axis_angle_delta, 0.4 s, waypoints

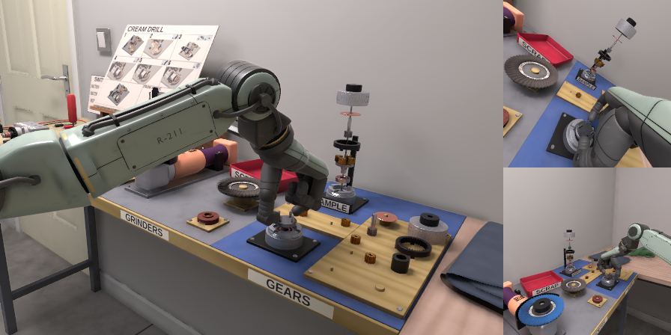R 524 -205 39, 0 0 -100, 95 -30 0, 22, tips 23 28 129, 23 83 131, 8 54 75, -14 51 67. Base. Camera -44 -458 324, 83 48 -30, 51 -86 5

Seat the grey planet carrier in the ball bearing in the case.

position: -0.1 0.0 0.3; rotation: -0.02 0.01 -1.00 16.4; gripper: 2.3; thumb: 0.0 -0.1 0.0; index: 0.0 0.2 0.0; middle: 0.0 -0.2 1.0; ring: 0.0 -0.4 0.9
